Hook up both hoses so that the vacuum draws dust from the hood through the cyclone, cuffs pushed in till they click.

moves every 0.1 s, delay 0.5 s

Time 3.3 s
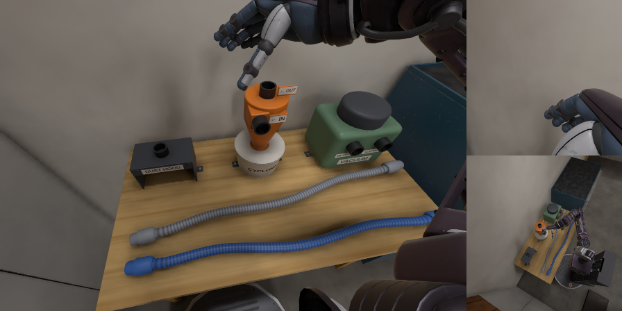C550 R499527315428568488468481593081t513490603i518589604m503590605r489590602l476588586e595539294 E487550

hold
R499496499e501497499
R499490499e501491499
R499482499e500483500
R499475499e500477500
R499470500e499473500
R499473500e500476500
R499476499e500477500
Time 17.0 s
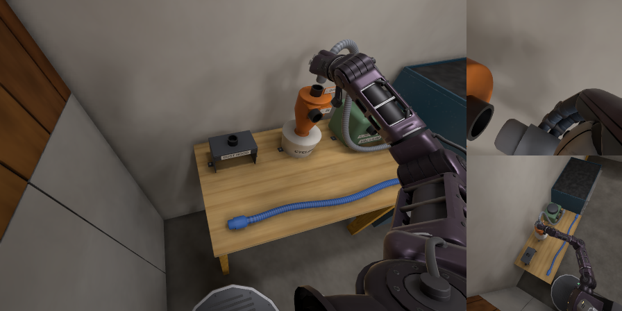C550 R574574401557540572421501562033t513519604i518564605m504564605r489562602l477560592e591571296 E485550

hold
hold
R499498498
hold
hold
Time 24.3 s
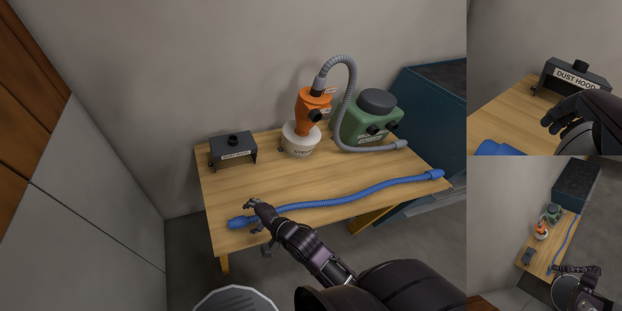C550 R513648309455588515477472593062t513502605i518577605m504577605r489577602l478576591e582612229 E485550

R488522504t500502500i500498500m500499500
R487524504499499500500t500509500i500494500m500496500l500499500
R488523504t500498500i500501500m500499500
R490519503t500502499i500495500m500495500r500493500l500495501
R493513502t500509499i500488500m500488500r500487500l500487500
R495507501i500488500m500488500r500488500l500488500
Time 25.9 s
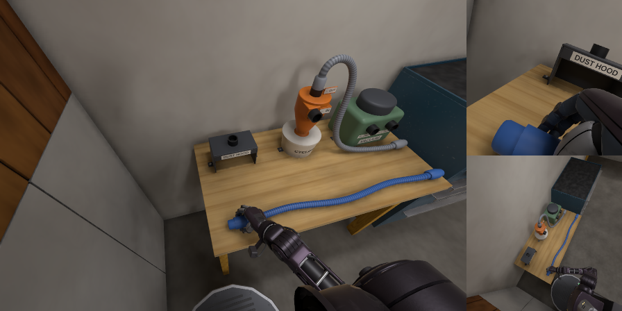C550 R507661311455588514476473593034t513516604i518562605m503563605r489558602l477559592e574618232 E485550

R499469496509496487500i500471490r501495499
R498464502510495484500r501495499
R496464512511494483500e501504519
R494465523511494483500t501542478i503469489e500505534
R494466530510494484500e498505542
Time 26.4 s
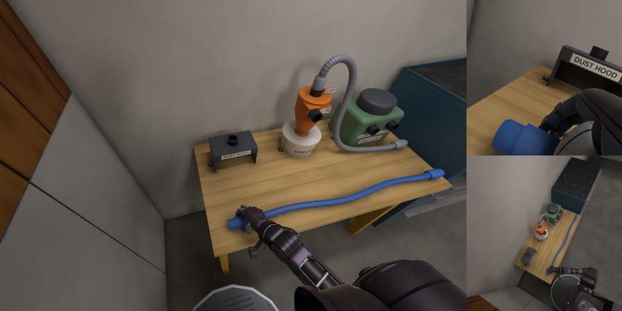C550 R507659311457589516475472593032t513517604i517562605m503562605r489557602l477556592e573618231 E485550

R494466533510494484500e494504546
R494467533511494483500t500542479r500496499e493502548
R494468533511494483500
R494471532511494483500t499542479
R494473533511494483500
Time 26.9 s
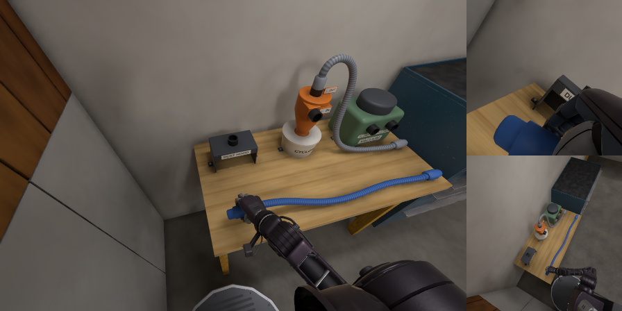C550 R506641316481593530457464583031t516518604i513563605m503561605r489555602l477556592e573619240 E485550

R494477533511494483500
R494479533511494483500t498542479r501496499
R494483533510494483500
R494487533510494484500
R495491533511494484500
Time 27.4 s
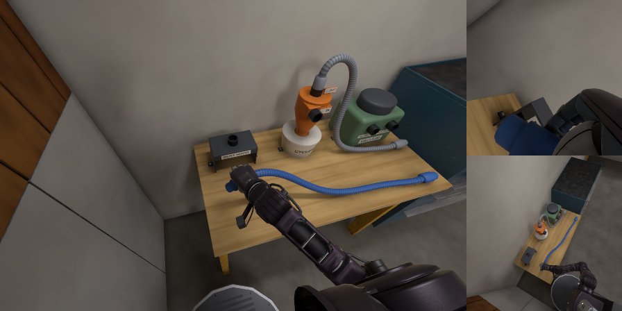C550 R505627332501590545441465572031t516518604i513563605m503561605r489555602l477556592e570619259 E485550

R495493533511494483500t498542479r501495499
R496495534511494483500
R495496534511494483500
R495496533511494483500
R495496533511494484500
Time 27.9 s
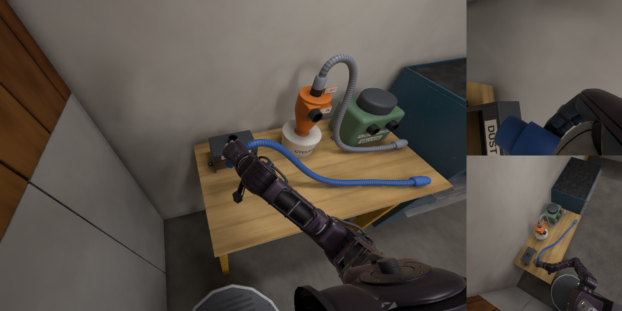C550 R503617349520577561425472560031t514518604i513563605m503561605r489555602l477556592e565614277 E485550

R496496533511494484500
R496500530509494486500
R496507526507496489500t499543479r501494498
R497513519504497494500
R498514512
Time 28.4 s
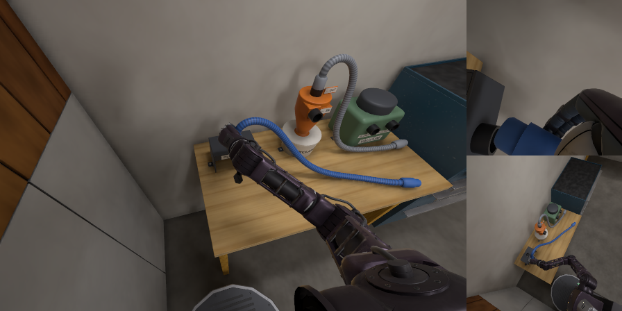C550 R501614368533554577412487547031t512518604i513562605m503561606r488556602l477556592e561607290 E485550

R499511506
hold
hold
hold
hold
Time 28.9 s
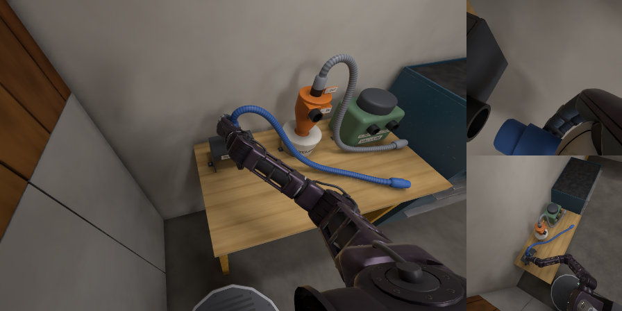C550 R500616381536538585408498540031t511517604i513562605m503561606r488556602l477556592e558605294 E485550

hold
hold
R499498498
hold
hold
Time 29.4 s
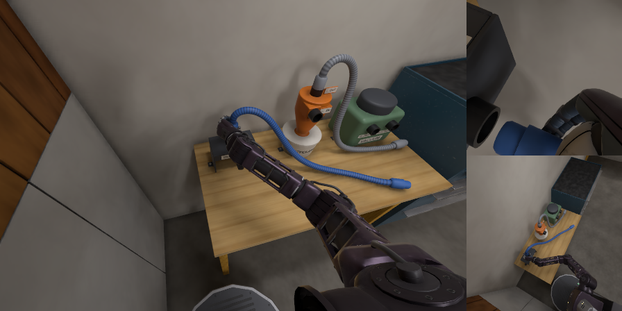C550 R500618383535538585408498539031t509517604i513561605m503561606r488557602l477556592e557605294 E485550

R500500499500501499500
hold
R499500499499500500500t504543479
R499501499497500501500
R500504499496500502500
R500507499497500501500
R500508499
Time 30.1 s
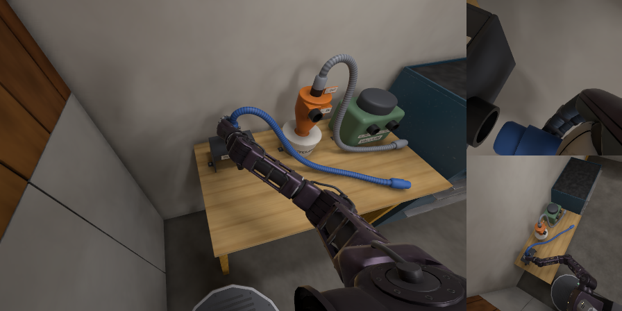C550 R500618383536538585408499540031t509517604i513561605m503561606r488557602l477556592e557605294 E485550

R499510499
R499510499
R499507498
hold
hold
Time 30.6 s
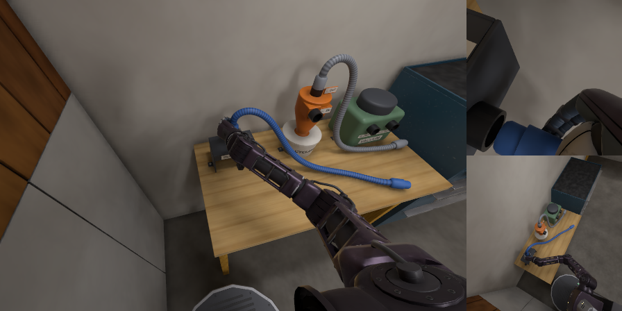C550 R500621383535542583408499540032t510517604i513561605m503561606r488556602l477556592e557605295 E485550

hold
R499505499t505546475i503468487m501485494r501494498
R499511499t506548472i503467486m501484494
R500516499t507549472i501468487
R501517499t510551469i498466486m500480493r502493498l499496500
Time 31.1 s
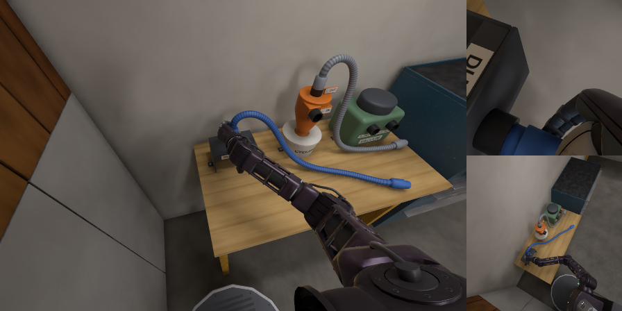C550 R500624382535542583408499540032t510517604i513561605m503561606r488556602l477556592e556606293 E485550

R501519498
R501522498
R500522498t511552468i499465486m502480493l502496499
hold
Rt513553468i500465485l504494499
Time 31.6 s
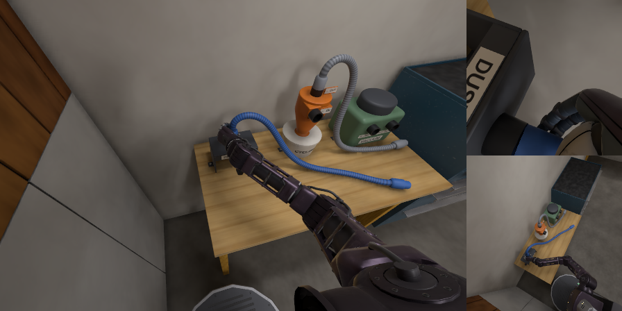C550 R500627383535541584408498539031t509517604i519561605m503561606r488557602l476557592e555607293 E485550

hold
Ri500464484m502479492
R501514499497500499500t512550473i501469488m502482493r502494498l505497500
R500505499499500499500t508530492i501486497m501496498r501504500l503508501
R500501499500501499500t506498500i501508500m501511499r500514500l504519500
R499500499t505486500i501516499m501514499r500516500l503520499
R496498494t505483500i502516499m501516499r501515500l503515497
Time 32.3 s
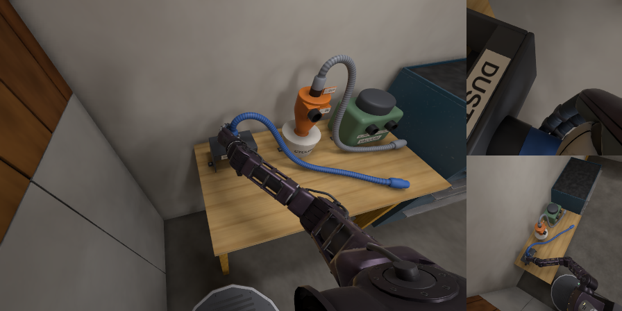C550 R500629384534540585408496539031t507516604i516560606m502560606r488558602l472554592e553609293 E485550

R492492484m500509500r501508500
R491487470500501501500t501496500i501503500m500503500r501503500
R492484458500503503500i500499500e508509484
R498486452499506505500t500501500e508513477
R508491451498511509500e507516470
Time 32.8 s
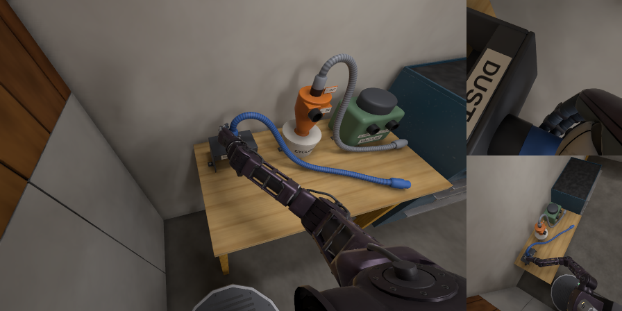C550 R500628383535540584408497540050t512509605i516572606m503571605r488572602l475573592e554609291 E485550

R517496452497514511500e506518465
R521498453497516512500
R523500456497516512500
R524501459497516513500
R526503462497516513500e498515453
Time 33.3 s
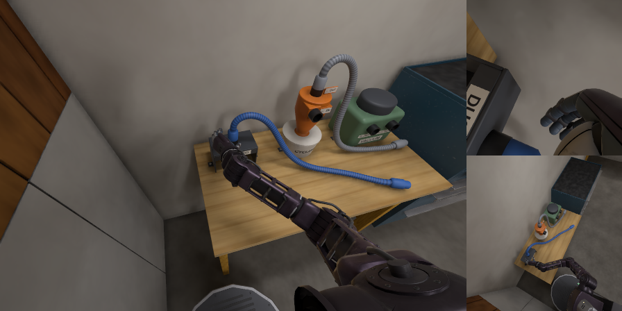C550 R497623368537542583410494543063t513501605i518577605m503577605r489577603l477577591e557612285 E485550

R528506466497516513500e491515445
R531509470497516512500e491511445
R533512475497516512500e499505454
R535515480497515511500e506500464
R538518486497515512500e510497470
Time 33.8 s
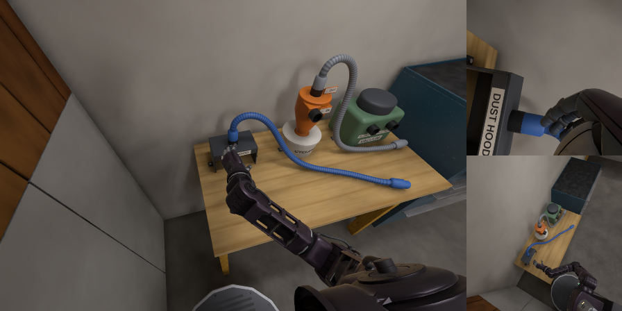C550 R508622345546555570426479564063t513502605i518577605m503577605r489577603l477577591e560620267 E485550

R538519489497515512500e511495473
R536519491497514511500
R529516492497512508500
R521511494498508506500
R512506497499505504500
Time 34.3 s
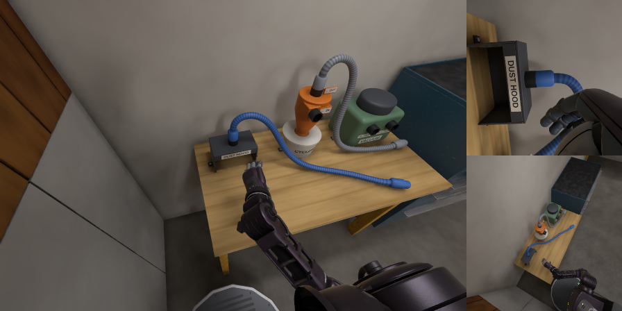C550 R525628330548570553453469583063t513502605i518577605m503577605r489577603l477577591e561624241 E485550

hold
hold
hold
hold
hold
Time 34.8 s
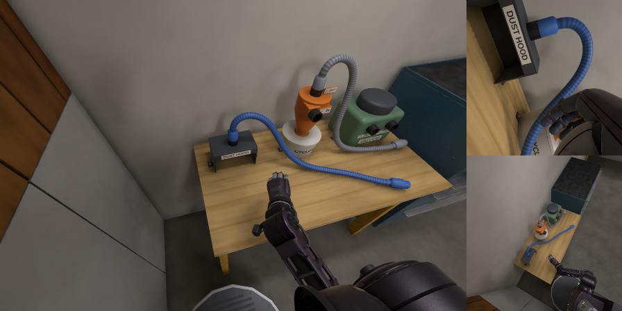C550 R539636326546579541475468591063t513502605i518577605m503577605r489577603l477577591e564622233 E485550

R499501501
R498501501
hold
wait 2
B500499500
B501495499
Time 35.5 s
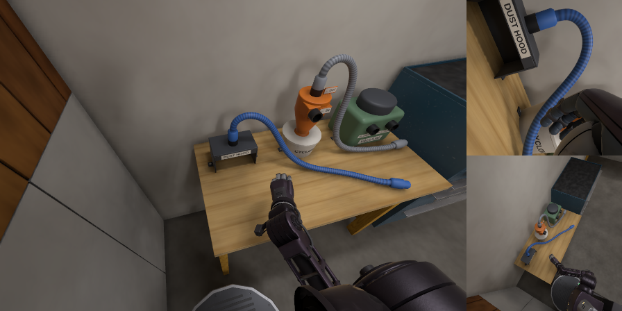C550 R541636326545580540477467592063t513502605i518577605m503577605r489577603l477577591e564622233 E485550

B501488497
B502479495
B503470493
B504461491
B505454489
B505448487
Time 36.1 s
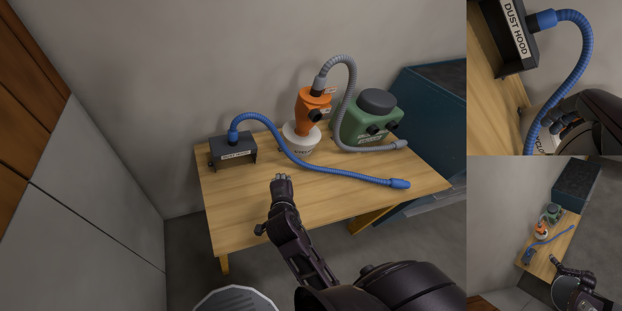C550 R541637326545580540477467592063t513502605i518577605m503577605r489577603l477577591e564622233 E485550

R500500501 B506442485
B506438485
B507435484
B507433484
B507432483
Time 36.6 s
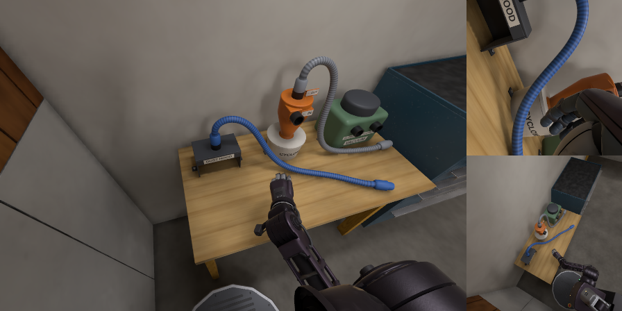C550 R541637326545580540477467592063t513502605i518577605m503577605r489577603l477577591e567622234 E485550

B506433484
B506433484
B506436485
B506442485
B506446486
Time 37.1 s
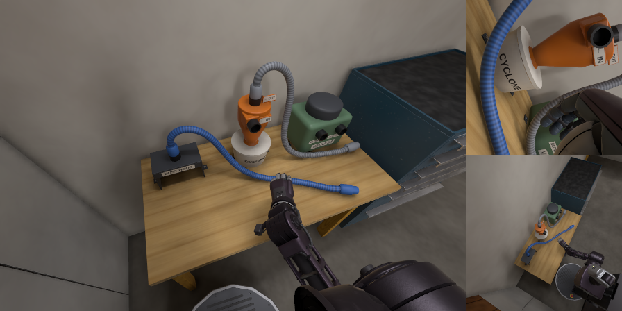C550 R541637326545580540477467592063t513502605i518577605m503577605r489577603l477577591e564622233 E485550

B505453488
B504460491
B503468493
B502476494
B501486496
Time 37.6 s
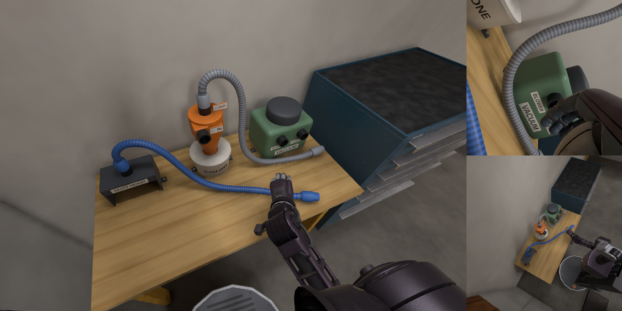C550 R540637326545580540477467592063t513502605i518577605m503577605r489577603l477577591e563622233 E485550

B501494498
hold
hold
hold
hold
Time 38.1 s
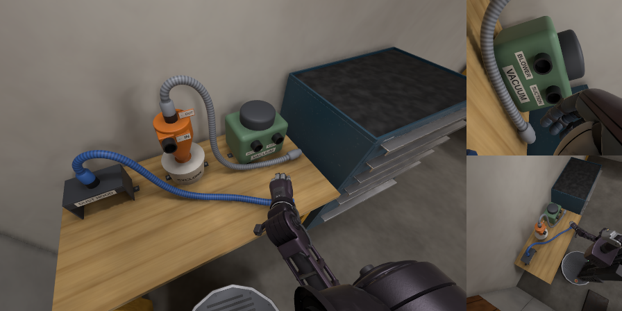C550 R540637326545580540477467592063t513502605i518577605m503577605r489577603l477577591e563622233 E485550

hold
hold
R499501500t500501500m500499500
R497505500500503502500r500499500
R495511500499506504500i500499500
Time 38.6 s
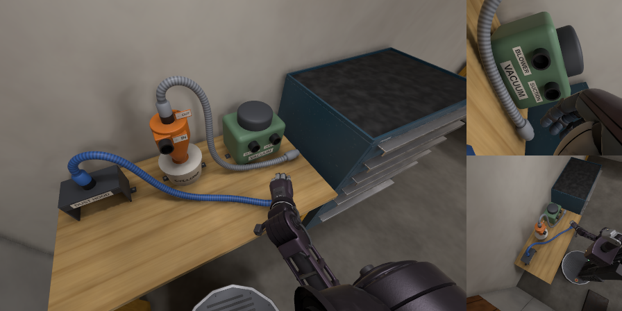C550 R541637326545580540477467592063t513502605i518577605m503577605r489577603l477577591e564622233 E485550

R493518499498509506500t500507500i500496500m500498500
R492523499498510507500t499500500i500499500m501500500r500498500l500499500e483505500
R492526499498511507500t500508500i500496500m500497500e489503504
R494528501499511507500t500499500i500499500m500499500l500499500e495502507
R501528504499507505500e499501506
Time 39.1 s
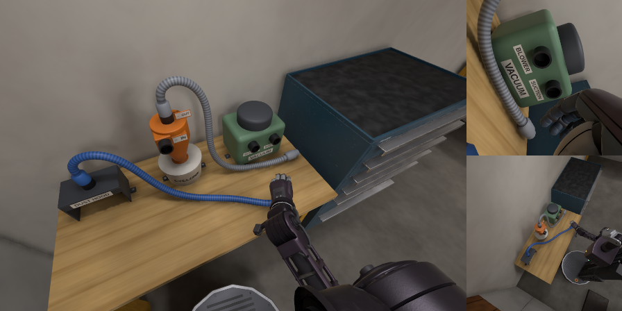C550 R540638326545581539480467592062t513502605i518577605m503576605r489577603l477577591e563622233 E485550

R507528506t500497500m500499500r500499500e503500505
R510524507e505499504
R509521506500501500500t500505500i500494500m500494500r500495500l499498500e504499504
R506514505t500511500i500488500m500488500r500489500l499491499e502500503
R503508503500500500500t500511500i500488500m500488500r500488500
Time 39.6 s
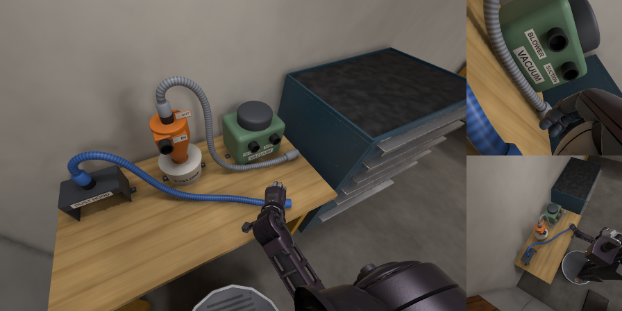C550 R537652326540587528501469595055t513506605i518573605m503574605r489575603l478573592e556625234 E485550

Rt500510500i500488500m500488500r500488500l500495498
Rt500501500i500499500m500499500r500494500l500495499
Rt500509498i500497499m500499499r500496500
Rt501520496i500492498m500497498r500497499
Rt502526493i499488497m500494498r500496499
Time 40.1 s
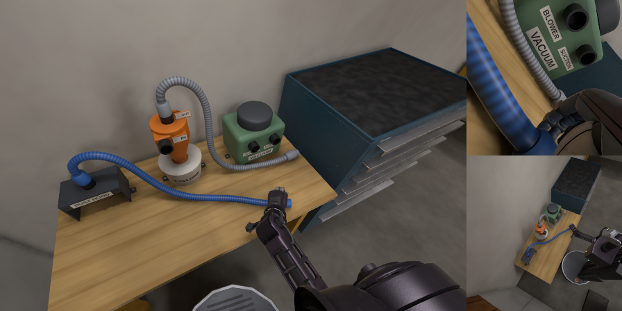C550 R541661329540587528502469595040t513512605i518565605m503565606r489567603l477565593e557624235 E485550

Rt501524493i499487497m500493498r500495499
Rt501526492i500484496m500491497l500497500
Rt500525493i500484496
R499498500t500527492i500483496m501490498
R500489498500497500500t500529491r501495498
